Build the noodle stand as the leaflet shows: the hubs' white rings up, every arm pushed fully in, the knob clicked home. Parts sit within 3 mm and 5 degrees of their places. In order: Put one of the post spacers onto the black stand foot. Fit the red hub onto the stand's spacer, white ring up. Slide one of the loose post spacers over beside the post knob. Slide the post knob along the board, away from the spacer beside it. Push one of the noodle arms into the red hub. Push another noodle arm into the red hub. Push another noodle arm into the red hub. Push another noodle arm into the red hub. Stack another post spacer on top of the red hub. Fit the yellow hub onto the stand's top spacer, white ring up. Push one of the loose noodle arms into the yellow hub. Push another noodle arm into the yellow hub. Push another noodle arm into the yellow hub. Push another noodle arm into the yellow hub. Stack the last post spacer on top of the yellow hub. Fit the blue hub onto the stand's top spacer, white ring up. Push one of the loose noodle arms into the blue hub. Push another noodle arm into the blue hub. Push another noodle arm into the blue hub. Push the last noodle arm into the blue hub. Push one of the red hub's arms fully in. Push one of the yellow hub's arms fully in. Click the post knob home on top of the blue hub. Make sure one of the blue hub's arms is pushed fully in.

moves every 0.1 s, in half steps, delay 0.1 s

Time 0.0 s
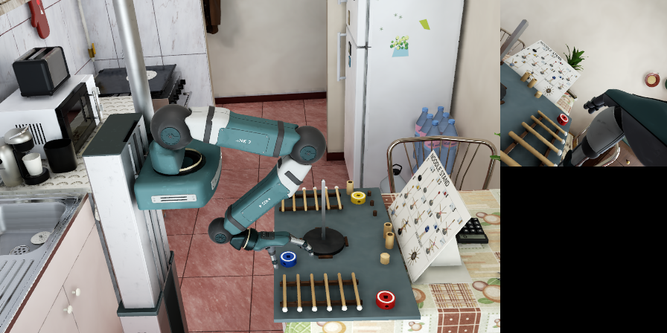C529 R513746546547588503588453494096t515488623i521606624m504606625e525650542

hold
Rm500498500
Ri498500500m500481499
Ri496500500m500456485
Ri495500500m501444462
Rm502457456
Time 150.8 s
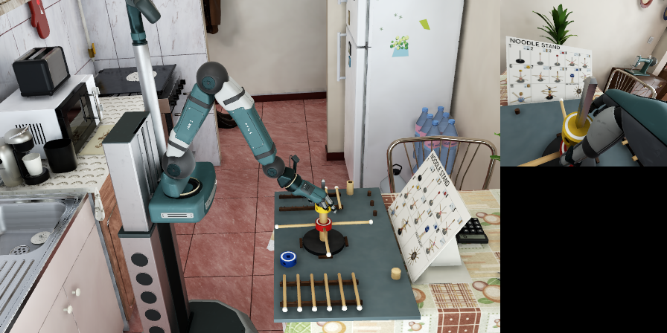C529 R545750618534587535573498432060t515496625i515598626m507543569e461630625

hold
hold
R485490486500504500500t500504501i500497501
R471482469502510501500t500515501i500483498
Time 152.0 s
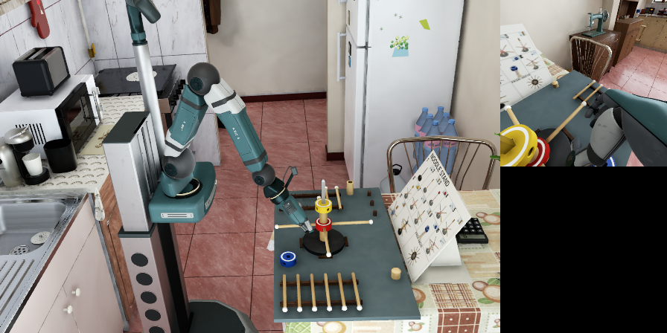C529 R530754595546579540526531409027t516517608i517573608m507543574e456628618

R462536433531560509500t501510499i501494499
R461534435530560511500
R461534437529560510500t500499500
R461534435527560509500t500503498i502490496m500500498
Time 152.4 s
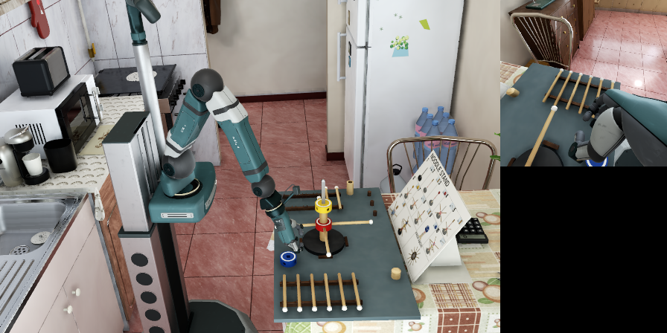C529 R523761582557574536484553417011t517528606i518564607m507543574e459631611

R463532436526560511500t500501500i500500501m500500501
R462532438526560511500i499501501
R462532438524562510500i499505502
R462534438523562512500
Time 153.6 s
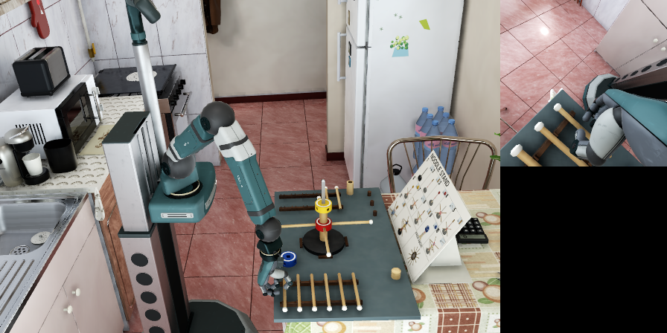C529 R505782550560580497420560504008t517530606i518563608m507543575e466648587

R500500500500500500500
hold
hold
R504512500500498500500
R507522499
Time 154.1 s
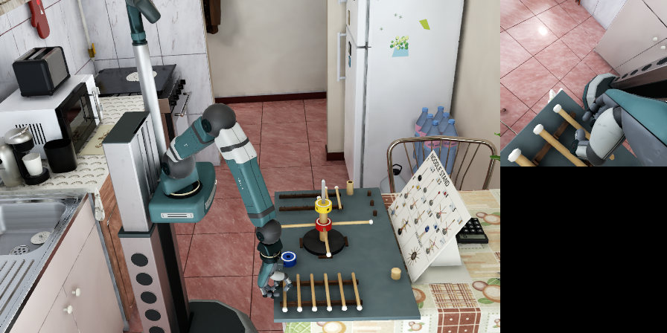C529 R505784549560580496420560505008t517530606i518563608m507543575e467648586

R509526500
R508522502t500505500i500495500
R504514502
R503508499
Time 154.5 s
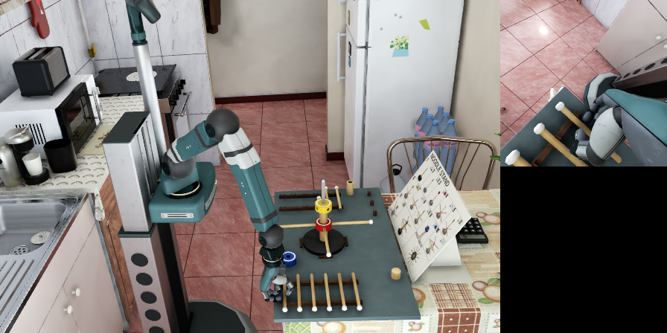C529 R507788549560580497420560504007t517531606i518562607m507543575e469652584

Ri500496501
R505506498i500496501
Rt500496500i500496501
Rt500498500i500501500
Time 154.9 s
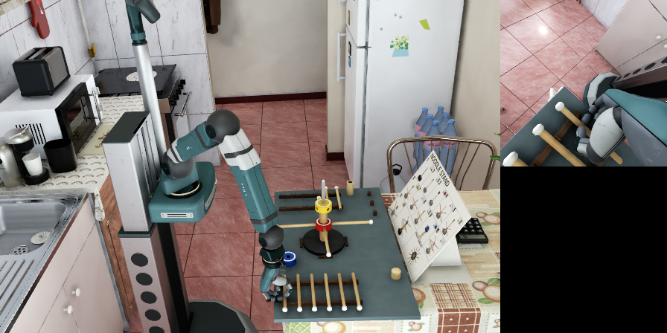C529 R507789549560580497420560505000t517535606i519556608m507543575e469652584

Rt501508496i501493496m500500498
R504498500498498499500t502518491i503486490m500500497
R508478502t503523486i504481486m500500497
R516456508500496500500t503520487m500500497
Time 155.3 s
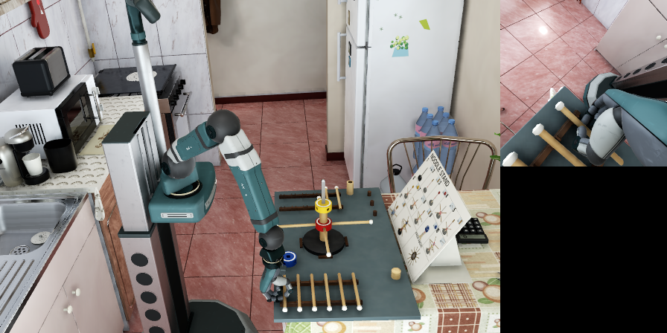C529 R507789549560580497420560504000t518535606i519555607m507543574e470652584

R539446525500488500500t503520488i505479485m500500497
R568448539500480500500m500500497
R587452549500476500500m500500497
R593452555500474500500t503520487i505479484m500500497
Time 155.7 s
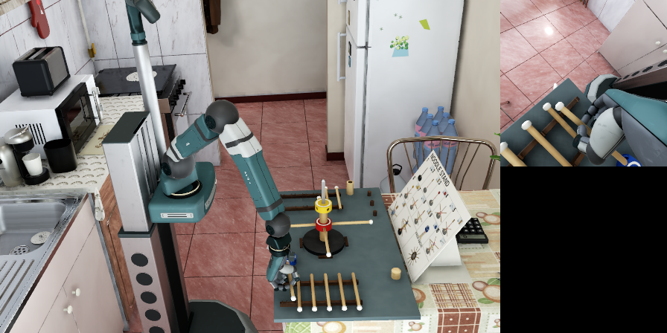C529 R513781553560580501420560499000t518537605i519555608m507543570e470647591

R595452556500474500500
R597452557500474500500i505480483m500500497
R597454557500476500500
R597454557500478500500
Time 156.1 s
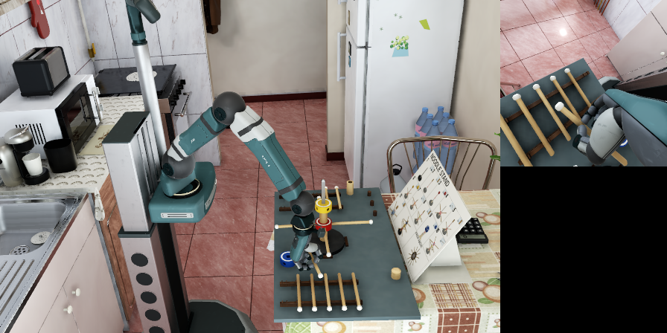C529 R535769567559580513422560483000t518537606i519554608m507544566e475645600

R594454557500478500500m500501498
R592456557500480500500
R577462551499482497500
R558472545499486497500
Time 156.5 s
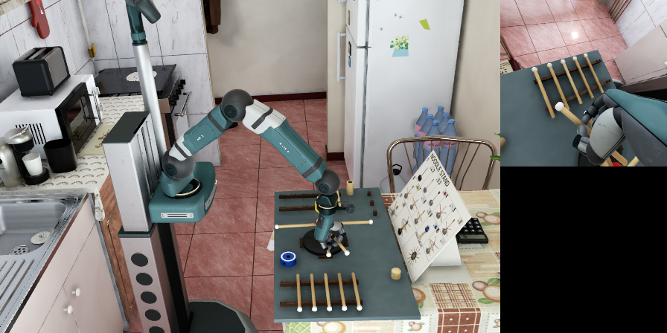C529 R555759580555580522425560471000t518537606i519554608m507544564e481647608

R533484542500488500500
R513494536500492500500
R501500521
hold
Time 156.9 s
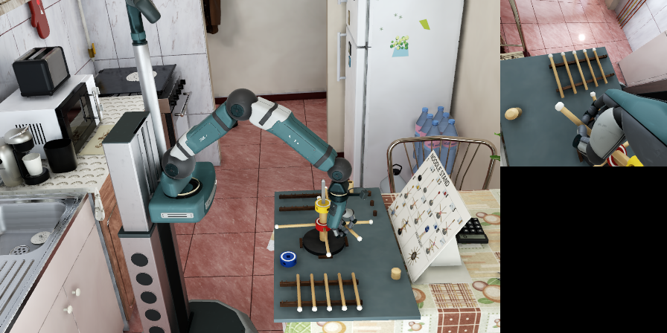C529 R563756589554580527428560464000t518537606i519554608m507545563e483648612

hold
R500500500
hold
hold
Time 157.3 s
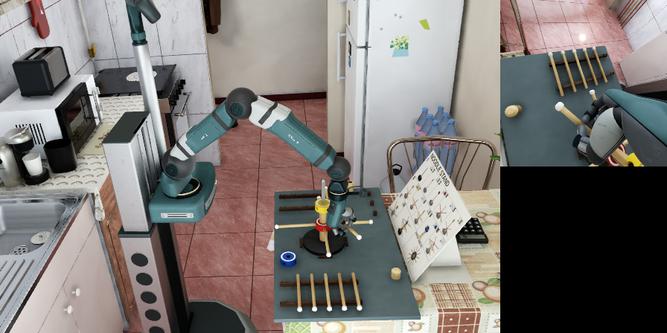C529 R563756590554580527429560464000t518537606i519554608m507545563e483648613

hold
R495500504500498500500
R493500510
R493500514
R493500514i505479482
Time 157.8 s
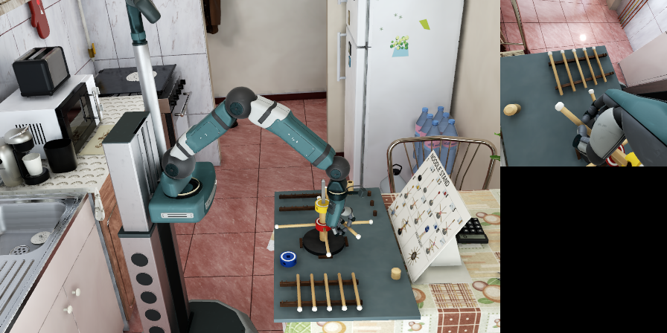C529 R562756591554580527429560463000t518537606i519554608m507545563e482647613

R495496511
R496492507
R495492504
R495492506
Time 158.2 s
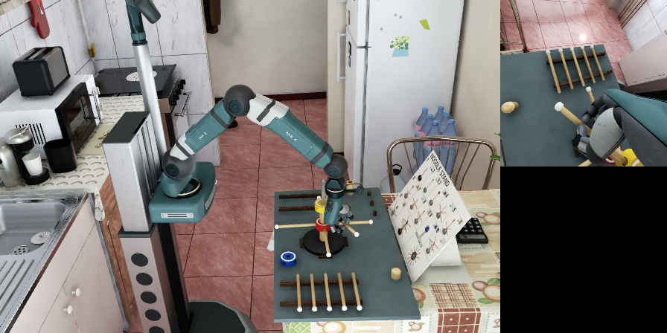C529 R561755593554580527429560464000t518537606i519554608m507545563e481646614

R495494509
R494496512t502519488
R493496514
R491496513
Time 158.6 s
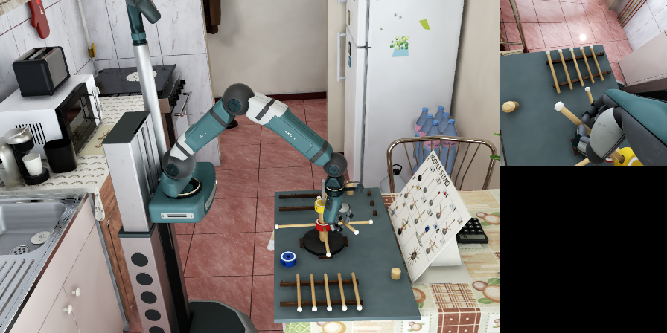C529 R560754593554580527429560464000t518537606i519554608m507545563e480645615

R491496513
R493498514
R492500516
R491500513
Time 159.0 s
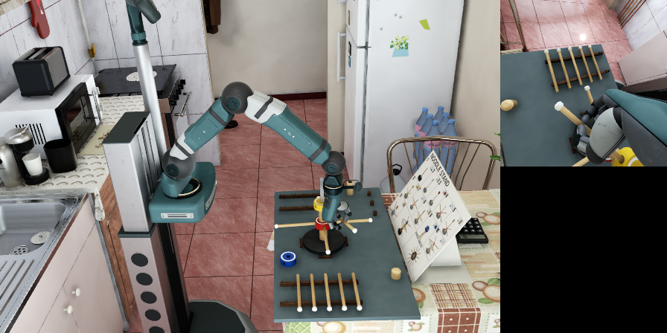C529 R560753595554580527429560463000t518537606i519554608m507545563e480644615

R493500510
hold
R499500502
R503500495
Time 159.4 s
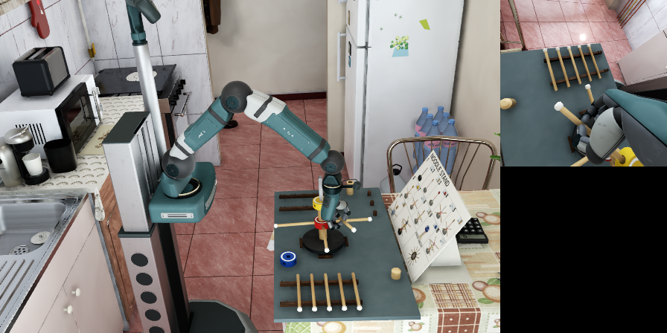C529 R559753596554580528429560463000t519537606i519554608m507545563e479643616

R503500495
R499500497
hold
hold
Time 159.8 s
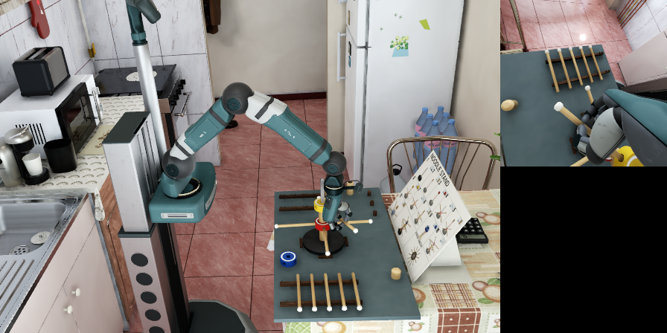C529 R560753594554580528429560463000t518537606i519554608m507545563e480644615

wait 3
R497500505
R498500504
R499500502
R500500504500498500500t501519489i505479481
R510500512500482500500
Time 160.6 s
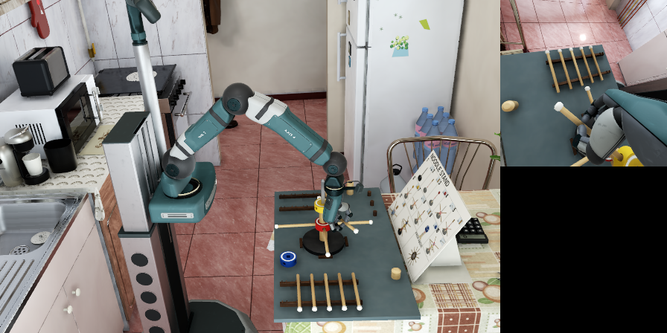C529 R560753594554580528429560463000t518537606i519554608m507545563e480644615

R517502515500470500500
R502502510500492500500
R479500496500526500500
R464500491502544501500
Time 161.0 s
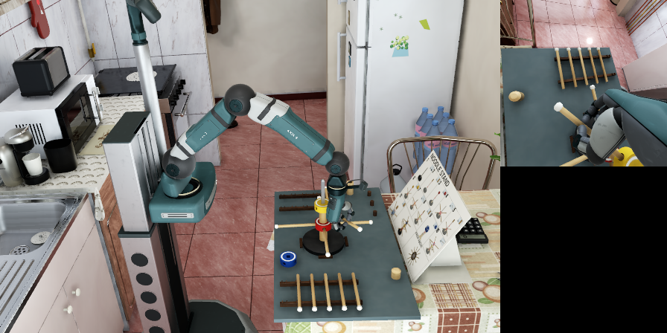C529 R562754595552580532432560458000t518537606i519554608m507545563e482646615

R465500493500542500500
R488500505500510500500
R513500514499474502500
R527500521501456503500
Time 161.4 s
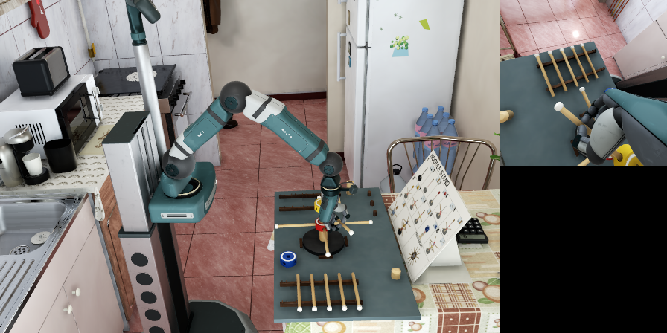C529 R558753593556579523427561469000t518537606i519554608m507545563e479643615

R525500522499460502500
R502500510500490500500
R479500498500524500500
R465500493500544500500
